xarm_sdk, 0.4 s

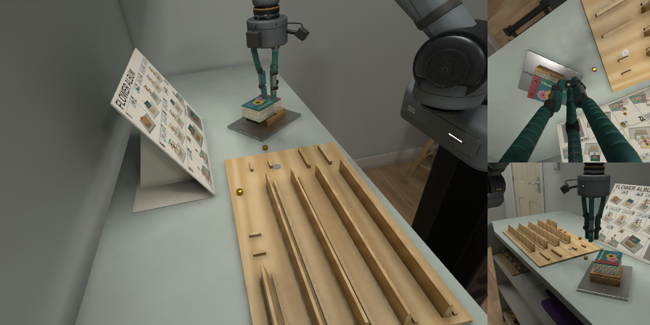R 425 -259 129, 0 0 -100, -24 97 0, 19. Camera 606 514 461, -9 -81 -58, -98 17 -9
arm.set_servo_cartesian([425.4, -258.6, 129.2, 179.8, -0.2, -166.0])
arm.set_gripper_position(125)

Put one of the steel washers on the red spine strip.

arm.set_servo_cartesian([419.2, -355.3, 137.1, 180.3, 0.1, -177.2])
arm.set_gripper_position(0)
